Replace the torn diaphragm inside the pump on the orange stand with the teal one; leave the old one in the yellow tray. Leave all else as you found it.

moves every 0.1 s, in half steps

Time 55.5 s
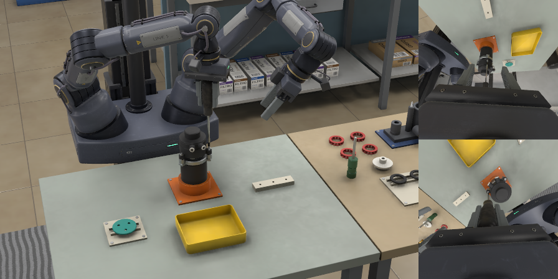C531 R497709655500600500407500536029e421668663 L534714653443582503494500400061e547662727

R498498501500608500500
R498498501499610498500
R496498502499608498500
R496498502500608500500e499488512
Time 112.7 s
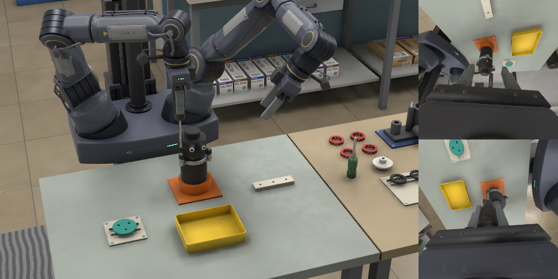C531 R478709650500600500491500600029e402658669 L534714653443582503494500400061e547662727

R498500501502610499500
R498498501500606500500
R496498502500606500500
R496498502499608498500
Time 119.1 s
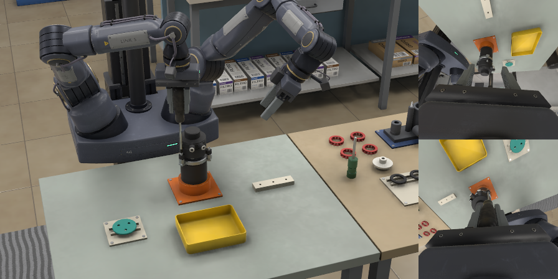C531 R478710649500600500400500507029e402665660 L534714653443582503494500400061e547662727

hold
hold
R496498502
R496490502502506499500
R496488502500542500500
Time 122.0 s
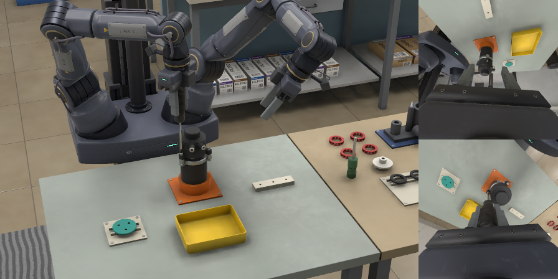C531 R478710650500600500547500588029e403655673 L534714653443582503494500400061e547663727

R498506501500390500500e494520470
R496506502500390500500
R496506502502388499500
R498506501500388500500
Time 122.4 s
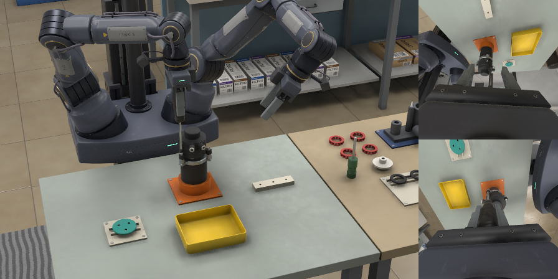C531 R478710649500600500468500595029e402658668 L534714653443582503494500400061e547662727

R498506501500390500500
R498506501500390500500e498528472
R496506502502390499500
R496506502502388499500
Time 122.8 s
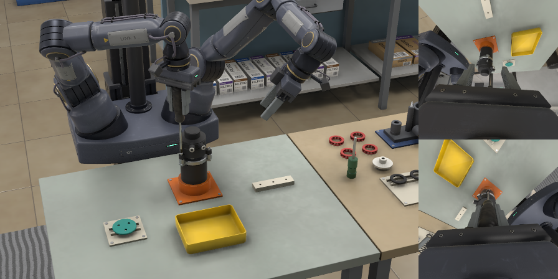C531 R478710650500600500414500552029e402663663 L534714653443582503494500400061e547663727

R496504502502396499500
R498496501500432500500
R498490501500484500500
R496488502500540500500e502496504
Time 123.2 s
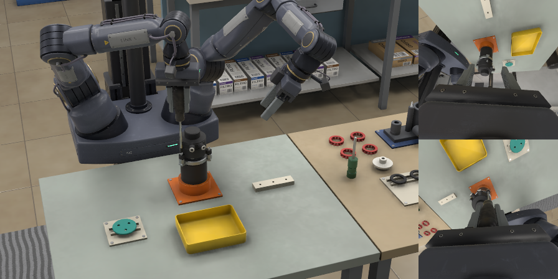C531 R478709649500600500401500511029e402665661 L534714653443582503494500400061e547663727

R496494502500584500500
R496498502500604500500
R499498503499606498500
R499498503499608498500
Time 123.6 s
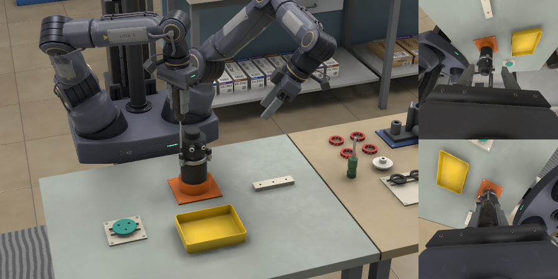C531 R478709649500600500436500577029e402661665 L534714653443582503494500400061e547663727

R496496502500608500500e503484516
R496498502500608500500
R498498501500606500500
R498498501500606500500
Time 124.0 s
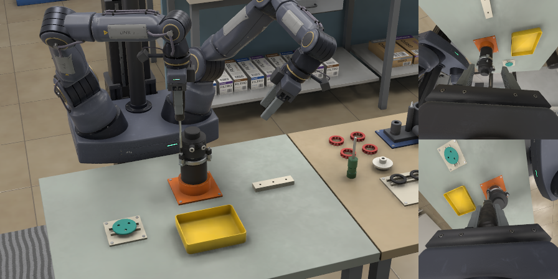C531 R478709649500600500510500599029e403657670 L534714653443582503494500400061e547662727

R496498502500608500500
R496498502499610498500e503488516
R498498501499610498500
R498498501502608499500
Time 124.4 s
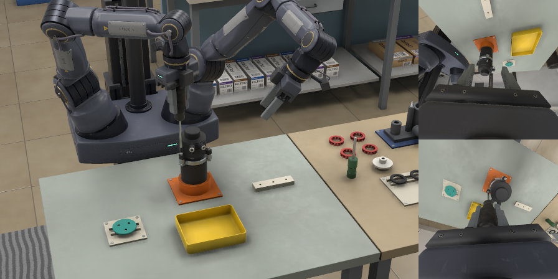C531 R478709649500600500580500560029e403654674 L534714653443582503494500400061e547662727

R496498502500610500500
R497498504500608500500
R497500504499600498500
R498506501499562498500
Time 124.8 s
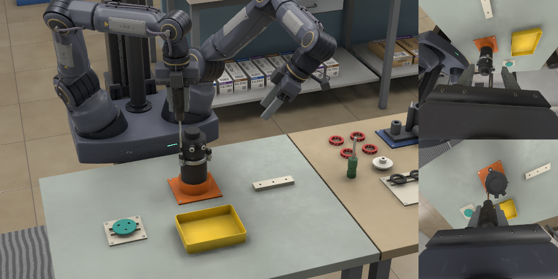C531 R478709650500600500600500496029e405651679 L534714653443582503494500400061e547662727

R498514501500514500500
R496512502500460500500
R496506502500416500500e493514477
R498506501500396500500
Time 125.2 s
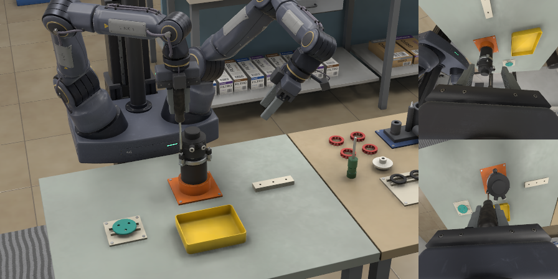C531 R478710650500600499599500517029e404652677 L534714653443582503494500400061e547662727

R498506501500388500500
R498506501500386500500
R498506501500388500500
R498506501500390500500e493520472
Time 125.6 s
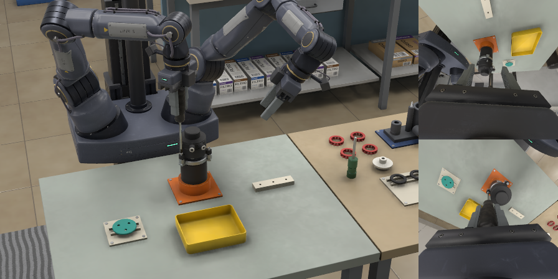C531 R478710650500600500555500583029e403655673 L534714653443582503494500400061e547662727

R496506502500390500500
R496506502500388500500
R498506501500386500500
R498506501500390500500
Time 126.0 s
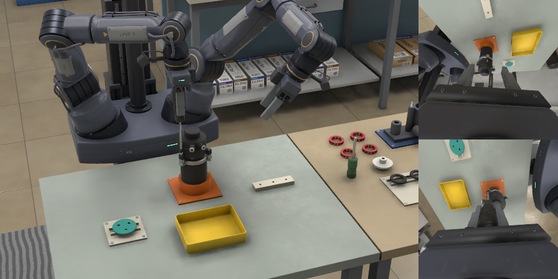C531 R478710650500600499468500595029e402658668 L534714653443582503494500400061e547662727

R498506501502388499500e497526470
R498506501502390499500
R498506501502390499500
R496506502500392500500e498526472
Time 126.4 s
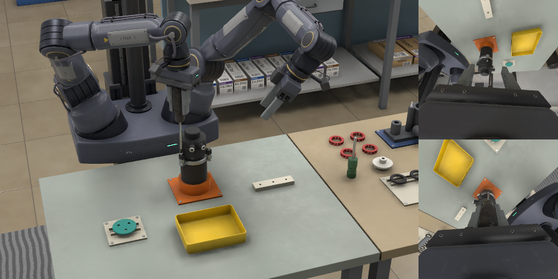C531 R478710649500600500409500542029e402663663 L534714653443582503494500400061e547662727

R496506502500398500500
R496506502502434499500
R498506501502474499500
hold
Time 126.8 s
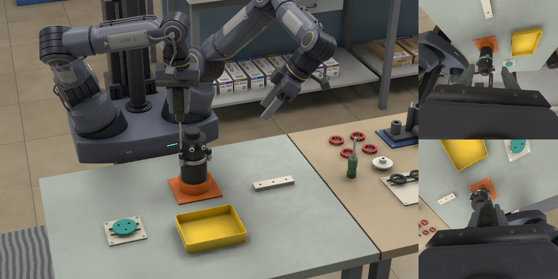C531 R478710649500600500400500505029e402666660 L534714653443582503494500400061e547662727

hold
R496498502
R496490502500506500500
R496488502500544500500
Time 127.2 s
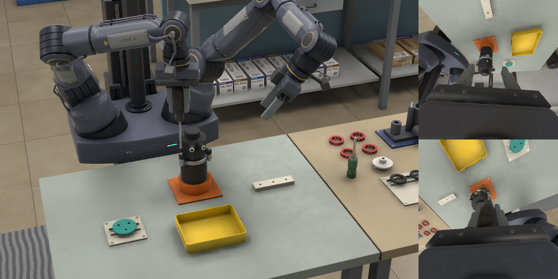C531 R478710649500600500400500507029e402665661 L534714653443582503494500400061e547662727

R499492503500584500500
R498496501499602498500e502484517
R498498501499608498500
R496498502500608500500
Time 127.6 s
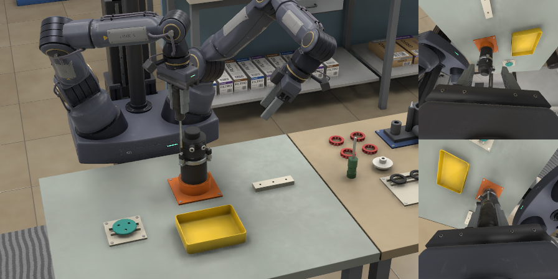C531 R478709649500600500428500569029e402662665 L534714653443582503494500400061e547663727

R496498502500610500500
R498498501500610500500
R496498502500608500500e503486516
R496498502500606500500
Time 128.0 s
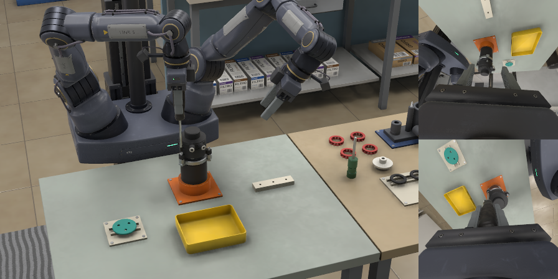C531 R478709649500600500511500599029e403657670 L534714653443582503494500400061e547662727

R496498502500606500500
R499498503500608500500
R499498503499608498500
R498498501499610498500
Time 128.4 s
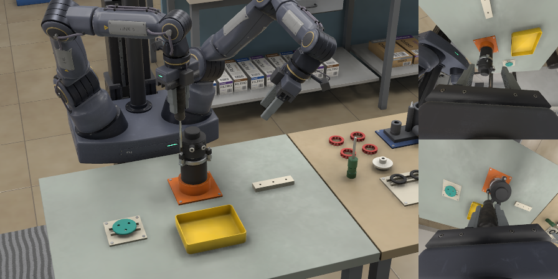C531 R478709649500600500573500568029e404654675 L534714653443582503494500400061e547662727

R496498502500610500500e505492515
R496498502500608500500
R496500502500600500500
R498506501500562500500
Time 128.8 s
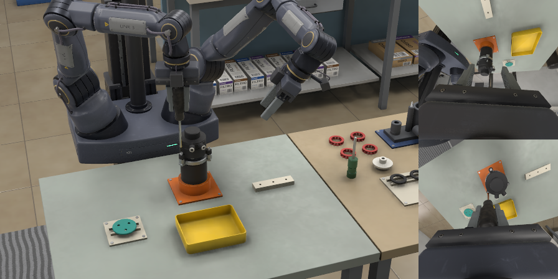C531 R478709649500600500600500497029e405651678 L534714653443582503494500400061e547662727

R498514501500518500500
R498512501499458498500
R496506502500414500500
R496506502500394500500e491516473
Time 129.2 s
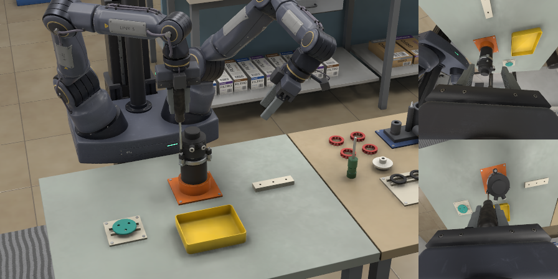C531 R478710650500600500596500527029e405652677 L534714653443582503494500400061e547662727

R498506501500390500500
R496506502500388500500
R496506502500390500500
R498506501500388500500
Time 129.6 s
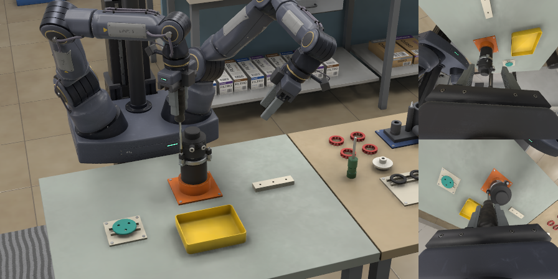C531 R478710650500600500547500588029e403655673 L534714653443582503494500400061e547662727

R498506501501388502500
R498506501500388500500e497524470
R496506502500390500500
R496506502500390500500
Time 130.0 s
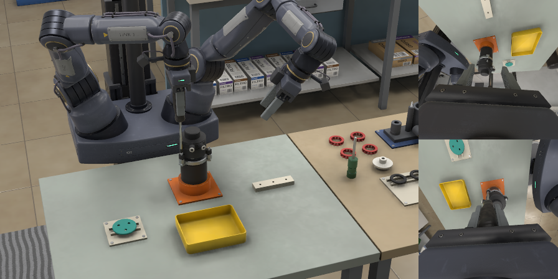C531 R478710650500600500468500595029e402659668 L534714653443582503494500400061e547663727

R496506502500388500500
R498506501500390500500
R498506501500388500500e500528469
R498506501500388500500
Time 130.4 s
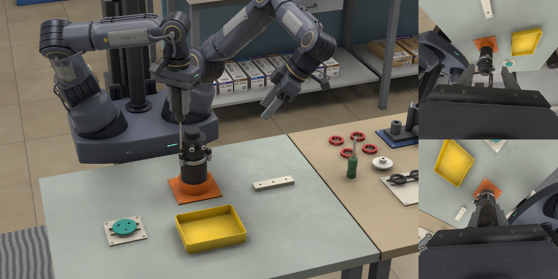C531 R478710650500600499414500551029e402663663 L534714653443582503494500400061e547663727

R496506500502398499500
R496506502502432499500
hold
hold
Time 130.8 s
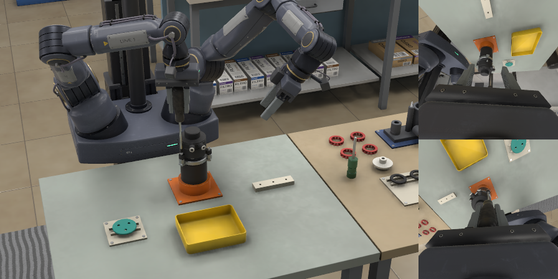C531 R478710649500600500400500505029e402666661 L534714653443582503494500400061e547662727

R498506501500498500500
R498502501 L496498502500500500535
R498486501 L492500502503494496500
R496462502500500500500 L486502503506488495500
R495434503500504500500 L478502504510482493500
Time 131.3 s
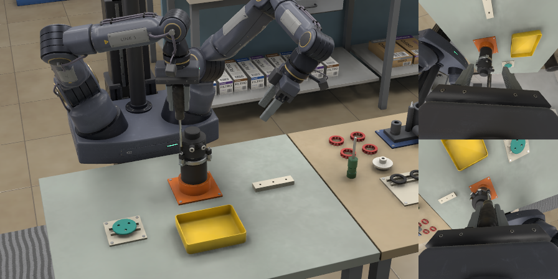C531 R478707649500600500400500505029e402665661 L533714653444583503499503400072e546661727

R488422503500508500500e511474528 L474504506513476491500
R461438506500512500500e478468533 L471506505516472488500
R429468506500514500500e440472527 L469506504516470488500
R404492505500514500500e411476528 L464506504516470488500
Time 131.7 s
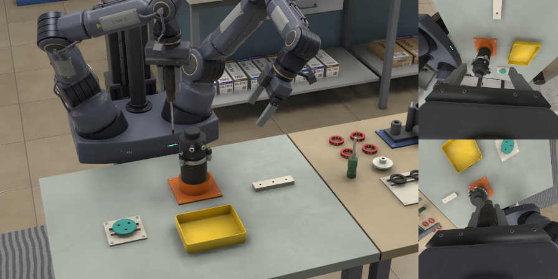C531 R471695650500600500401500513029e397659668 L527716654450587502519513403096e541657730

R394504505500516500500e400476540 L464508504514470488500
R391508509500516500500e401478553 L466508503513468489500
R393508508500514500500 L469506504511468490500
R393508508500514500500 L469506504511466490500
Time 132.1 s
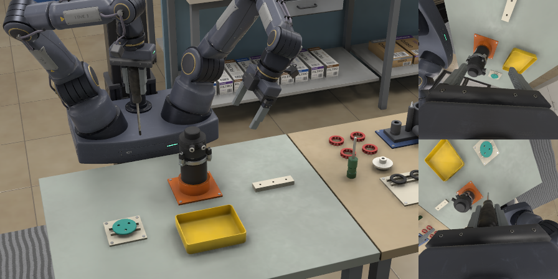C531 R448696651501600500403501524029e376653680 L520717654457590500543520412096e537654732

R393508508500516500500 L468506502509466491500
R393508508501516502500 L469506504506466490500
R393508508501516502500 L469506504506466490500
R401506506501514502500 L469506504508466489500
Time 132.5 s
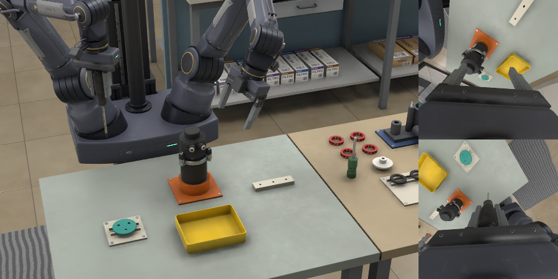C531 R425698653501600500406501535029e367646705 L513719655465593495565521427096e533650735

R411506506500512500500 L470508503509466491500
R434504506498510501500 L470508503507466492500
R453502505498508501500 L469506504506466490500
R475500503 L469506504506466490500
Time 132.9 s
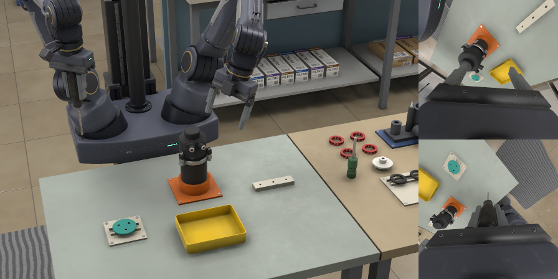C531 R410700653501600500409501542029e374642724 L507721655473596493583520447096e529648736

L469506504508466489500
L469506504508464489500
L468508507507464492500
L470508508507466492500
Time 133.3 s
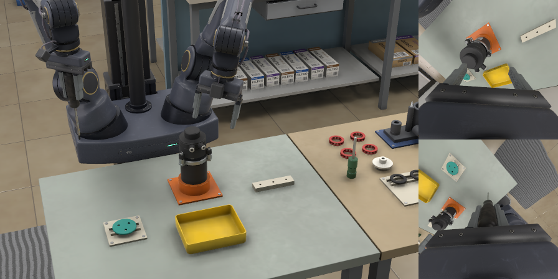C531 R409700653500600500410500543029e375642724 L500723656482598493595515472096e526647735

L471506505506466490500
L470506506506466490500
L470506506507466492500
L470506506509466491500
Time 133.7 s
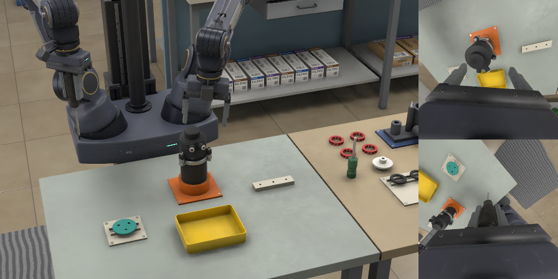C531 R409700653500600500410500543029e375642724 L494724657491599494600509498096e523647732

L470506506508466489500
L472504507506468490500
L474504506505470493500
L480504505505478496500
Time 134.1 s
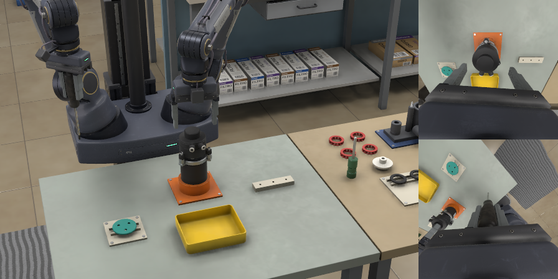C531 R409700653500600500410500543029e375642724 L487726658499600499597502522096e519646727

L487502504503486496500
hold
hold
L499498503500500500500
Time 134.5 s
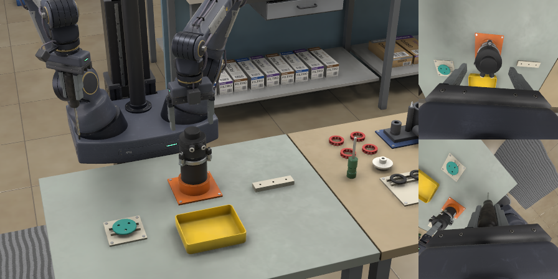C531 R409700653500600500410500543029e375642724 L486726658500600500596500528096e518646726

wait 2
L501500502
hold
R501498502 L502500504
R503500501 L504500503
hold
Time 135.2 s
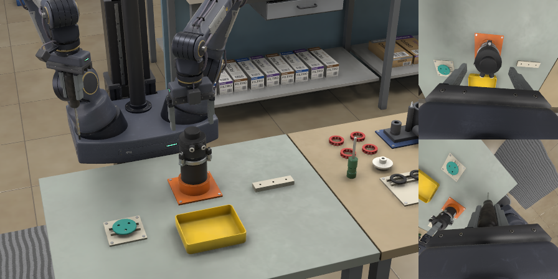C531 R409700653500600500410500543029e375642724 L486726658500600500596500529096e518646726

L501500502
R500498504
hold
L499508503
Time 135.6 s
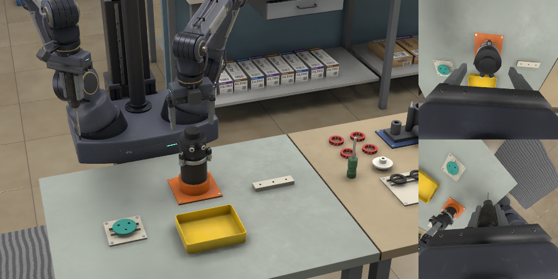C531 R409700653500600500410500543029e375642724 L486726658500600500596500528096e518646726

L497522504
L500536504
L499546503
L501552502
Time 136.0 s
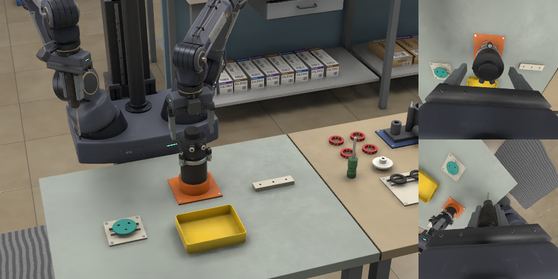C531 R409700653500600500410500543029e375642724 L486735658500600500596500528096e518647724

L501554502
L499546503
L499532503500502500500
L501520502
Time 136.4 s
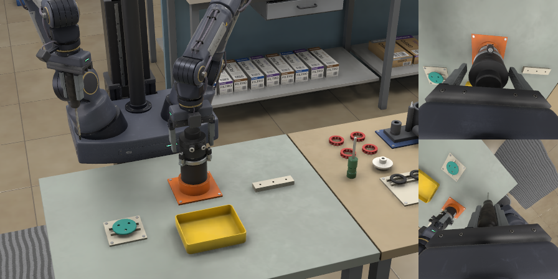C531 R409700653500600500410500543029e375642724 L486744658500600500596499528096e518649720

hold
hold
L499498503498500501469
hold
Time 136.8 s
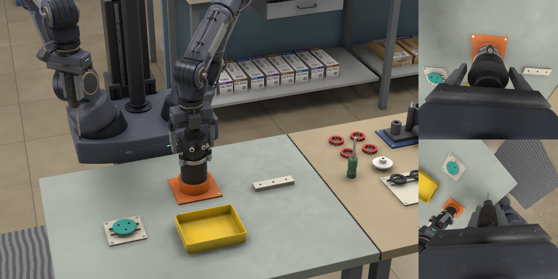C531 R409700653500600500410500543029e375642724 L486745658500600500596500528096e518649719

hold
hold
hold
hold
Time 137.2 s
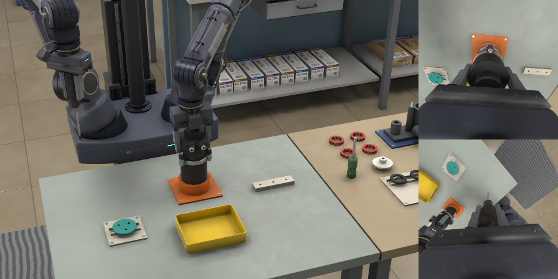C531 R409700653500600500410500543029e375642724 L486745658500600500596500528075e518649719

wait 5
L499496503
hold
hold
hold
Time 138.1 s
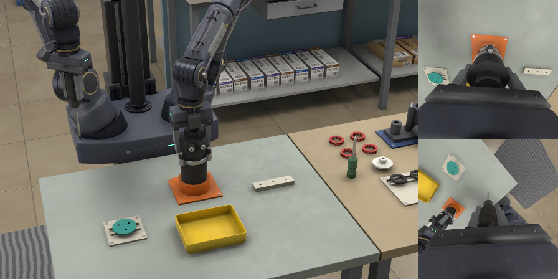C531 R409700653500600500410500543029e375642724 L486745658500600500596500528075e518649720

L501486502
L501472502
L501462502
L499462503
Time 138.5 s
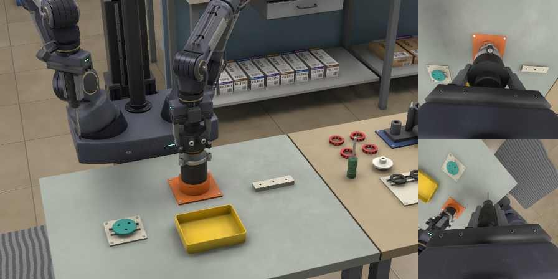C531 R409700653500600500410500543029e375642724 L486739658500600500596500528075e518648722

L499464503
L501464502
L501464502
L502466504
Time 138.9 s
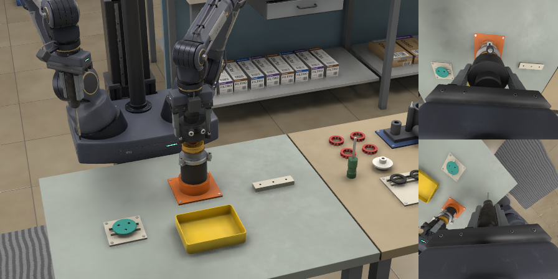C531 R409700653500600500410500543029e375642724 L486731658500600500596500528075e518647725

L512474512
L526482521
L550492538
L568498553
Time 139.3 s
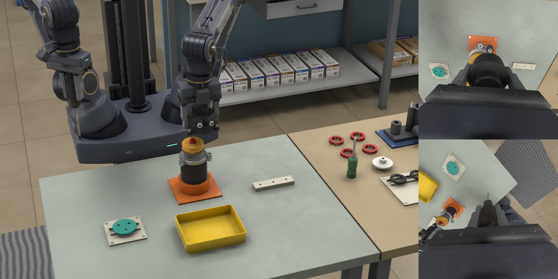C531 R409700653500600500410500543029e375642724 L494728664500600499596500528075e520645732

L579498561
L584500561502500499500
L577508558
L568520551
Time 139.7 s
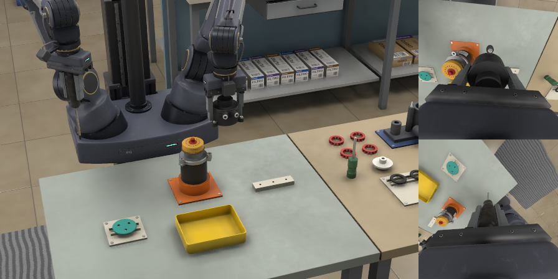C531 R409700653500600500410500543029e375642724 L511730676500600500596500528075e522644747

L553538541
L539556530
L525576519
L512590512
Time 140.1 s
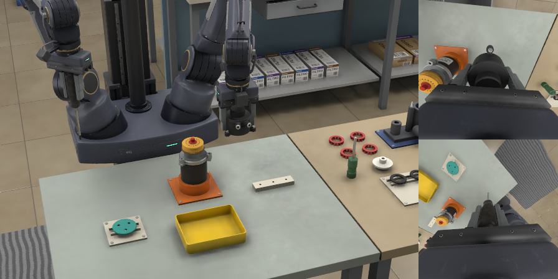C531 R409700653500600500410500543029e375642724 L518741681500600500596500528075e523644749

L505602506
L502602504
L502594504
L500582504
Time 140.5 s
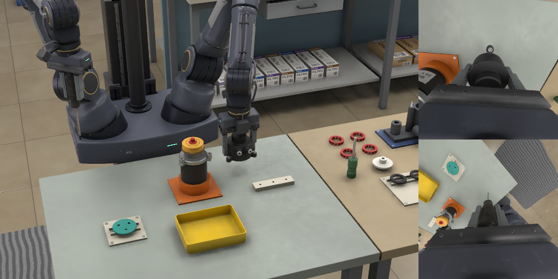C531 R409700653500600500410500543029e375642724 L519766682500600501596500528075e527648735

L500566504
L499548503
L501530502
L501514502
